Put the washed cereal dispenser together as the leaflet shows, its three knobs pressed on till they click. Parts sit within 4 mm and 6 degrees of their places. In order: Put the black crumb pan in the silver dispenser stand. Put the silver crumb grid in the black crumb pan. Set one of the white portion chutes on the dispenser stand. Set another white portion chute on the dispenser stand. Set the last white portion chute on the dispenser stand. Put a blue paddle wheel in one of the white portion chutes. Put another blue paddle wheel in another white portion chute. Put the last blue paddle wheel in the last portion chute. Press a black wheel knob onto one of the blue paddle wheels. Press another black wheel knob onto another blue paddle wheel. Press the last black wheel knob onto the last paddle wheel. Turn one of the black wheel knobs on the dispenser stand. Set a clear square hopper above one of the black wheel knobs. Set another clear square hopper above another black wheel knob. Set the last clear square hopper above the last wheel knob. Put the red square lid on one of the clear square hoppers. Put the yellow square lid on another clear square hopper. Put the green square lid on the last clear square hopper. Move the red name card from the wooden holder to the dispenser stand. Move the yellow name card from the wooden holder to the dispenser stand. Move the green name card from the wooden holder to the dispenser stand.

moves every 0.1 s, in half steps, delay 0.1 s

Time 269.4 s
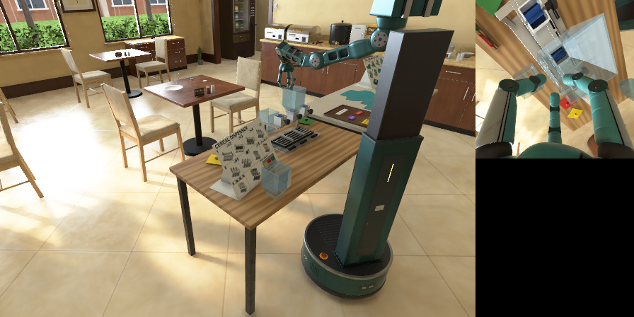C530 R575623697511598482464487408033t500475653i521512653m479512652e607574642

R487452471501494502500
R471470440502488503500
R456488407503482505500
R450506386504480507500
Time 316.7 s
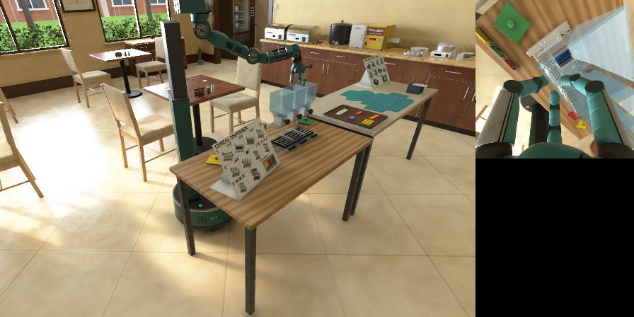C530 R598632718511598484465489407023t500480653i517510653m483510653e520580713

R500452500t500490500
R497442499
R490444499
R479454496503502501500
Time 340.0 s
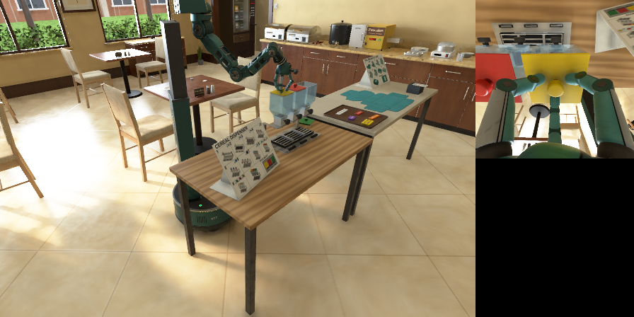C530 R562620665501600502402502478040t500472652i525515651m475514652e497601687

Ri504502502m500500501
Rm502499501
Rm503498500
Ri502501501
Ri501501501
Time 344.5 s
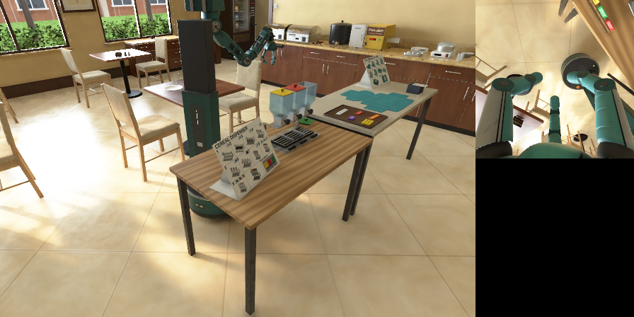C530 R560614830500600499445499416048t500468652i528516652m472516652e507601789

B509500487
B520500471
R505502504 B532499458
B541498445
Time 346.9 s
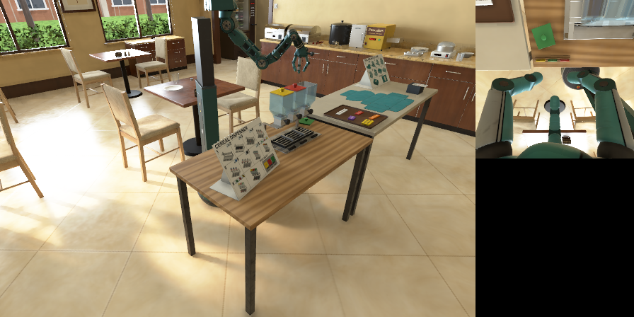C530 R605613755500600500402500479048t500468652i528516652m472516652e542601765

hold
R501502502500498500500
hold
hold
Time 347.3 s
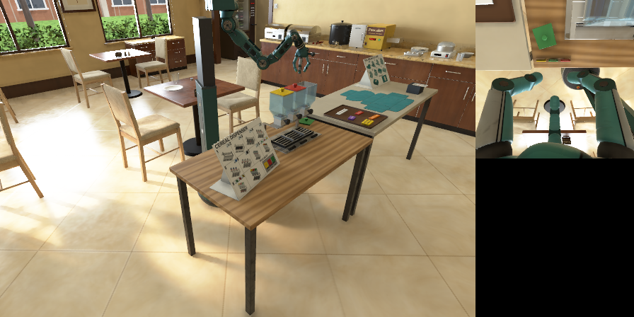C530 R606614757500600500402500478048t500468652i528516652m472516652e541601765

hold
R503500501
hold
hold
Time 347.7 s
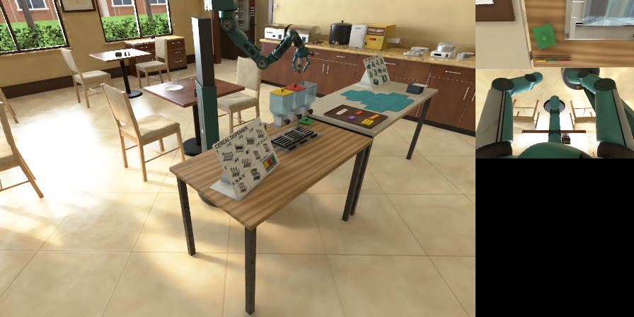C530 R606614756500600500402500478048t500468652i528516652m472516652e541601765

hold
R497506499e500506500
R498516501e500518500
R500528500e500528500
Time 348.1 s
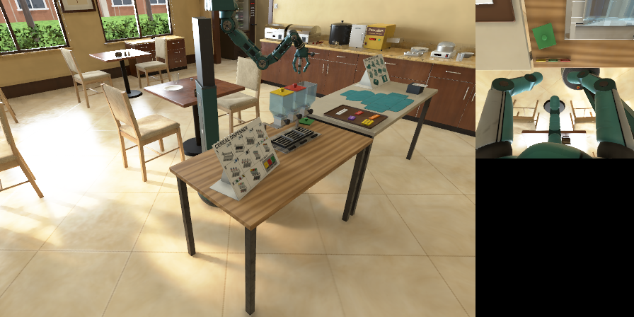C530 R606615756500600500402500478048t500468652i528516652m472516652e541601765

R503538501e500536500
R502546499e498542501
R500550500e496546500
R498548501e496544500
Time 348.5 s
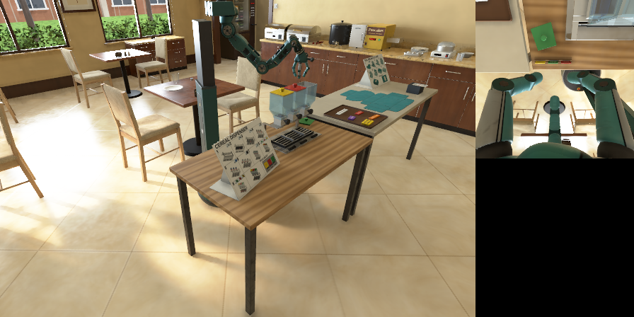C530 R606624756500600500402500478048t500468652i528516652m472516652e541609766

R498540501e500540500
R500536500e502540499
R500538500e502540499
R500542500e500542500
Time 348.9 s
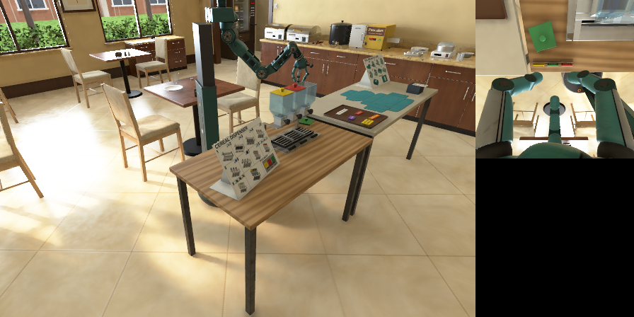C530 R606634756500600500402500478048t500468652i528516652m472516652e541618766

R500542500e500542500
R500542500e500542500
R500542500e500542500
R500542500e500542500
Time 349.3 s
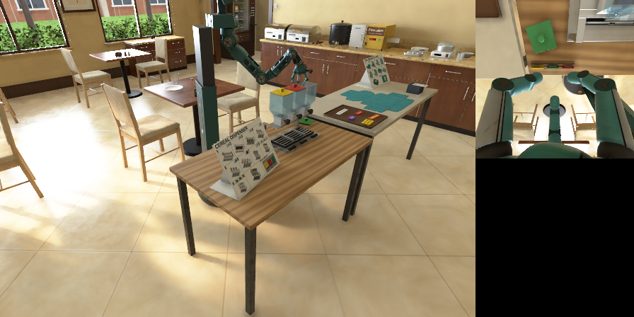C530 R606643756500600500402500478048t500468652i528516652m472516652e541628766

R500540500e500542500
R500540500e500542500
R500542500e500542500
R500540500e500542500
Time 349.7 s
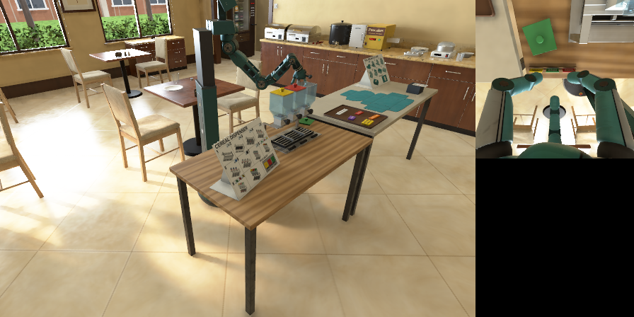C530 R606652756500600500402500478048t500468652i528516652m472516652e541637766

R500540500e500542500
R500540500e500540500
R500534500e502538499
R500526500e506532499
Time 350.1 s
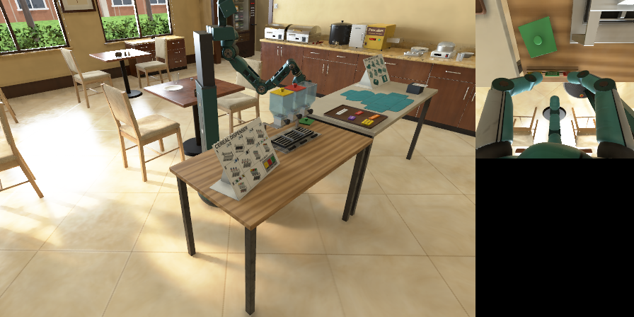C530 R606661756500600500402500478048t500468652i528516652m472516652e541646766

R500514500e504520500
hold
hold
hold
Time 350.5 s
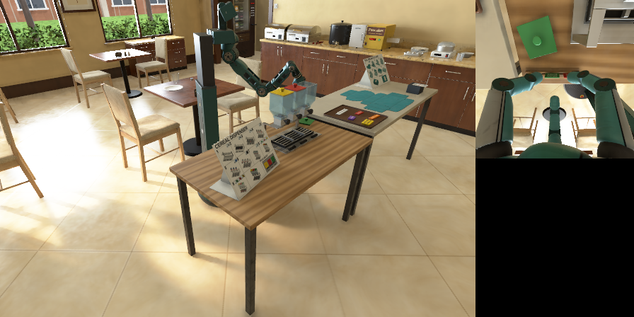C530 R606664756500600500402500478048t500468652i528516652m472516652e542651765

hold
R509512499
R521526499
R537548499
R552570497
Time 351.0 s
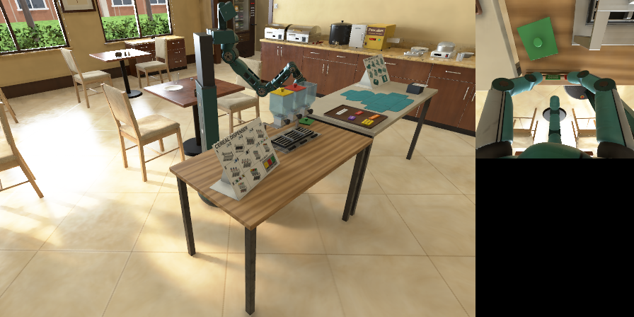C530 R608667756500600500402500478048t500468652i528516652m472516652e542651766

R562586495500498500500
R567594495
R556590496
R539582500
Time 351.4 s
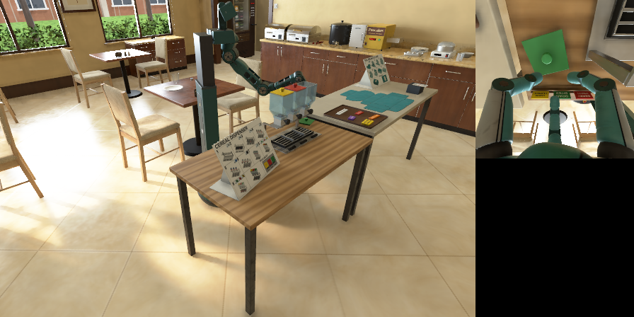C530 R621684755498600501403499477048t500468652i528516652m472516652e544648766

R520560502
R505536501
R500518500
R499508498
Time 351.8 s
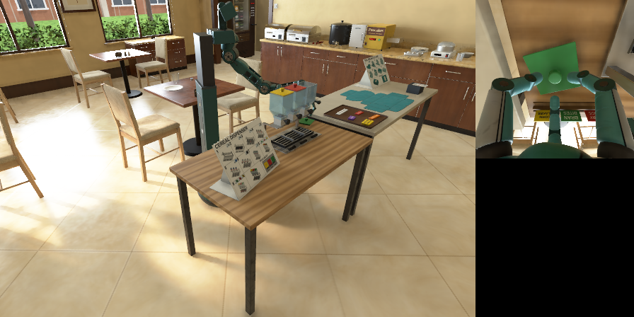C530 R626698755499600501403499477048t500468652i528516652m472516652e546647766

R500502500499500498500
R502500499
hold
R500500500
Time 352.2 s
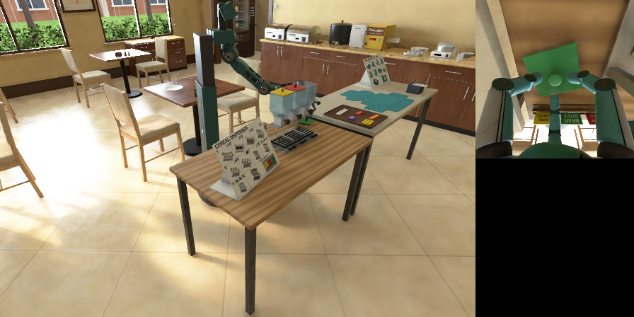C530 R626699755500600500403500477048t500468652i528516652m472516652e545647767

Rt500502500i498499500m502499500
R500508500t500505500i496498500m504498500
R502516499m504498500
R502522499t500505500i496498500m504498500
R500526500t500505500i496498500m504498500
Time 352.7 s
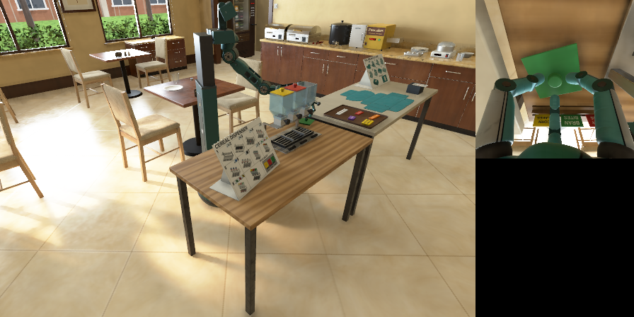C530 R626701755500600500403500477041t500472652i525515652m475515652e545647766

R500526500t500504500i496498500m504498500
R500520500t500504500i496498500m504498500
R500510500t500504500i496498500m504498500
Rt500504500i496498500m504498500
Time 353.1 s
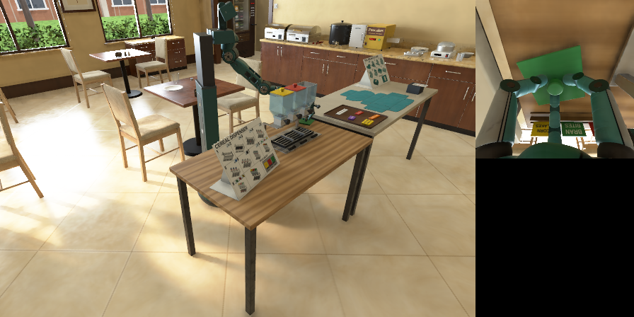C530 R626706755500600500403500477031t500477652i521512652m479512652e545647766

Rt500504500i496498500m504497500
Rt500499500i498499500m501500500
Rt500507496i490494495m510494495
Rt500516492i481489489m520489488
Rt500522489i474485483m526485483
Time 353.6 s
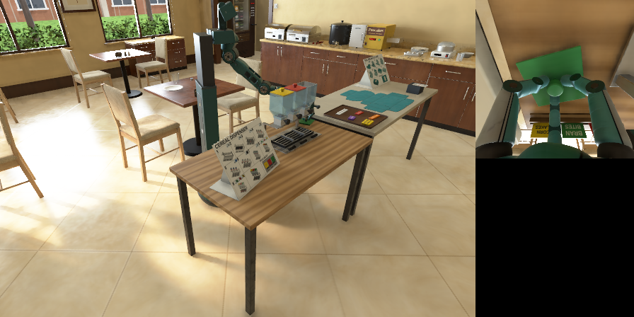C530 R626706755500600500403500477023t500481652i517510652m482510652e545647766

Rt500515493i482489489m519489489
R500496500t500513493i483490490m518490490
R500482500
R500464500500502500500
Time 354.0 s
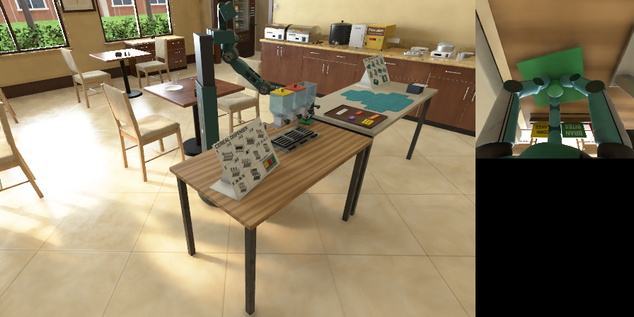C530 R626706755500600500403500477022t500482651i517510652m483510652e545647766

R500440496
R499416491500502500500t500515493i482489489m519489489
R500392481500504500500t500517492i479488487m521487487
R500378477501506502500t500519491i477487486m524486485
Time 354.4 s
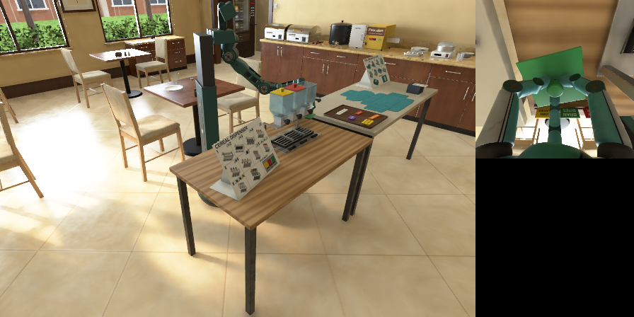C530 R626691753500600500402500479022t500482651i517510652m483510652e546646766

R500372472501508502500t500520490i476486484m525485484
R499372471501508502500
R500372469501506502500t500519490
R501372471501506502500
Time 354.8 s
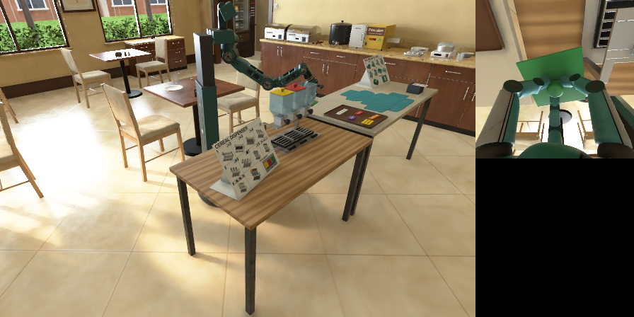C530 R626663747500600501401500484021t500482651i517510651m483510652e552637762

R499374471501508502500
R498374469500508500500
R495374465500508500500
R492376463500508500500
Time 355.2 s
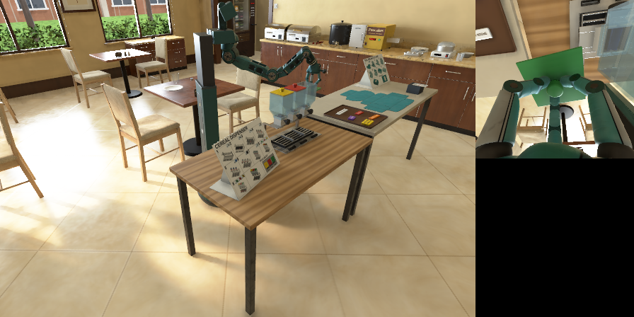C530 R626635740500600501401500490021t500482651i516510651m483510652e559621756

R486384457499508498500
R478396448497508499500
R465422437497508499500
R452452424499510498500
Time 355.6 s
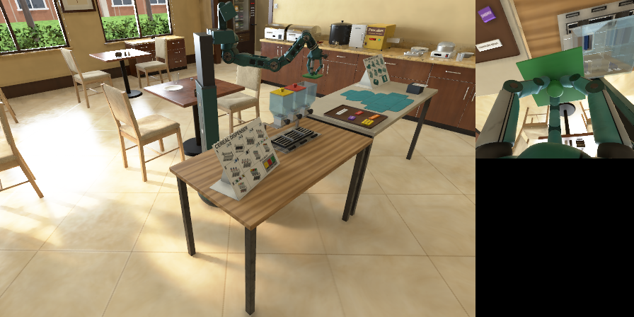C530 R622611730501600500400501496021t500482651i516510651m483510652e561601749

R443480413500510500500
R441502410501508502500
R455524429501508502500
R473536455
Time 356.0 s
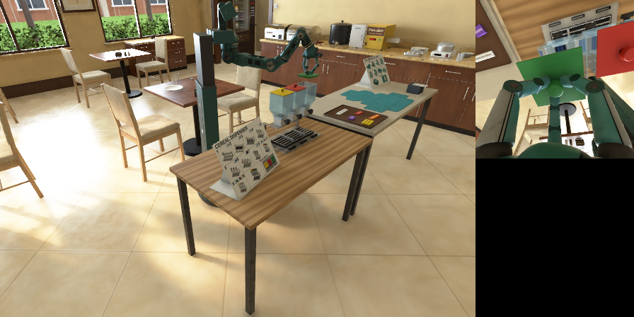C530 R609608711501600500400501503021t500482651i516510651m483510652e555599737

R489538481498502501500
R498532497
R501520502
hold
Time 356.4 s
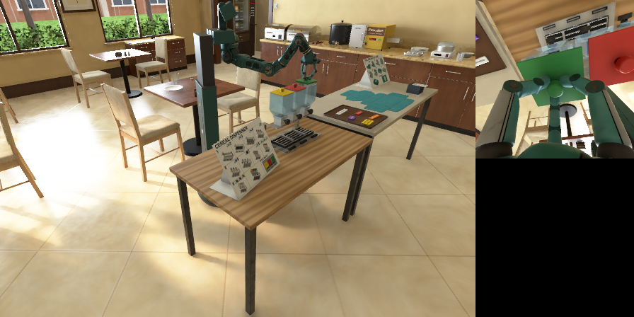C530 R607615707500600500400500505021t500482651i516510651m483510652e552606734

hold
R498500501
hold
hold
hold
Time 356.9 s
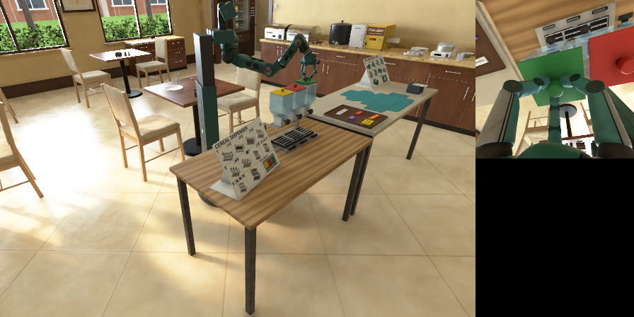C530 R607616708500600500400500505021t500482651i516510651m483510652e552606734

R500502500503498498500
R502504499505496497500
R499506498
R499508498m524484484
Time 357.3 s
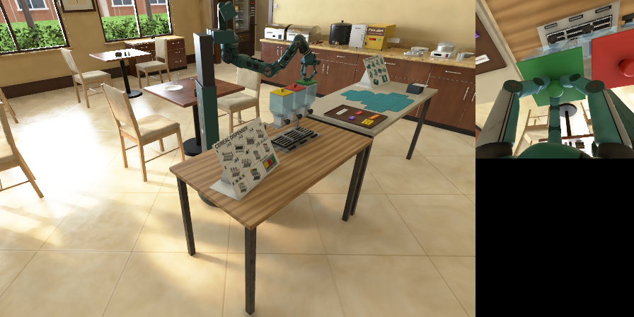C530 R607617707502600502400502503021t500482651i516510651m483510652e552607733

R500510500m524484484
R501510502m524484484
R501510502m524484484
R500512500m524484484
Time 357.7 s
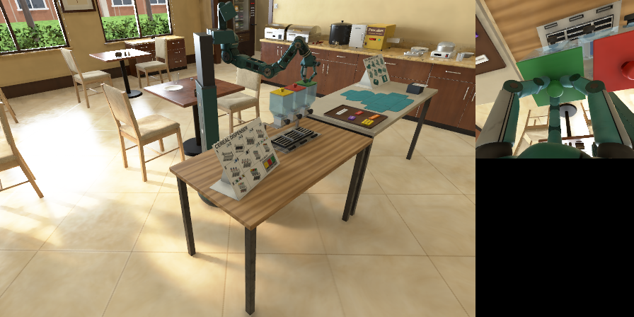C530 R607619707502600502400502503021t500482651i516510651m483510652e551608733

R498512501i477486485m524484484
R498508501m524484484
Ri477486485m524484484
R500500500m524484484
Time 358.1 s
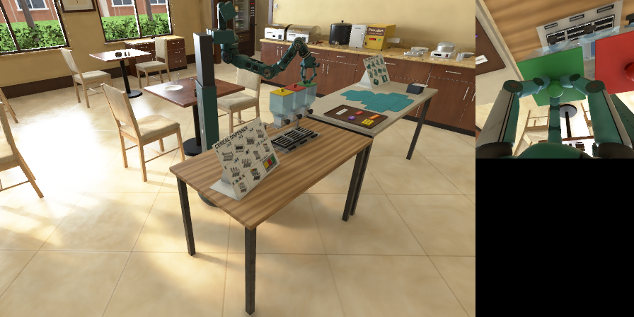C530 R607620708502600502400502503021t500482651i516509651m483510652e551610734

Rm524484484
Ri477486485m524484484
Rm524484484
Rm524484484
Rm524484484
Rt500510496i488493494m513491494
Rt500499500i499500500m501500500
Ri501500500m499500500
Rt500499500i501500500m499501500
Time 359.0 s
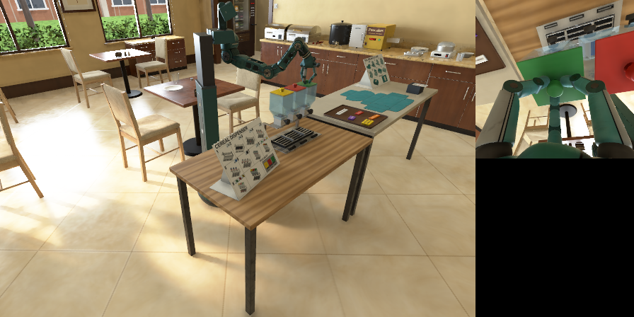C530 R607620708502600502400502503024t500480652i518510652m482510652e551610734

Rt500499500i501501500m499501500
Rt500498500i502501500m498501500
Rt500493500i506503500m494503500
Ri507504501m493504500
Ri508505501m493504500
Ri507504501
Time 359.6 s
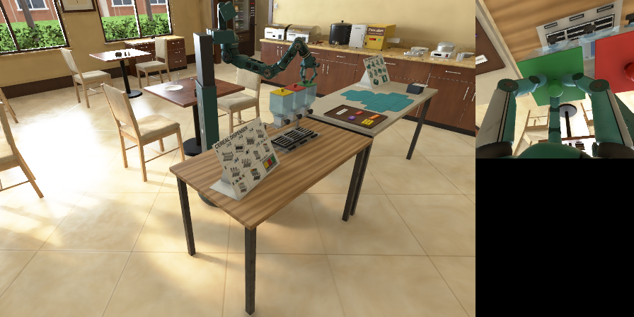C530 R607620707502600502400502503035t500474652i522512651m477513652e551610734

Rm499501500
Ri503502501
Rt500502499i499499500m502499499
Rt500507498i491495498m509495497
